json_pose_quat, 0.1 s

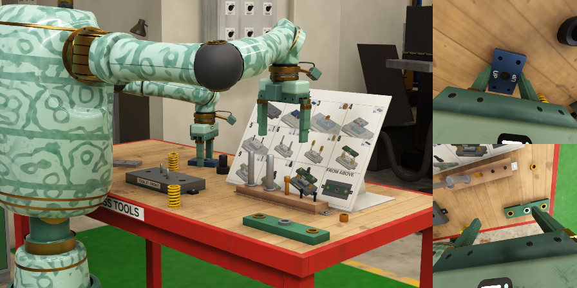R 438 -379 194, -1 0 -100, 26 -97 -1, 110. L 547 213 13, 0 1 -100, -78 -62 0, 55. Base. Camera -397 -1616 439, 47 87 -18, 88 -47 0
{"right": {"position": [0.438, -0.379, 0.194], "rotation": [0.002, -0.991, -0.131, 0.006], "gripper": 0.110}, "left": {"position": [0.547, 0.213, 0.013], "rotation": [0.002, -0.901, 0.434, 0.002], "gripper": 0.055}, "base": [0.000, 0.000, 0.000]}

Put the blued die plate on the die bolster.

{"right": {"position": [0.437, -0.379, 0.194]}, "left": {"position": [0.547, 0.213, 0.016], "rotation": [0.001, -0.901, 0.434, 0.002], "gripper": 0.045}}
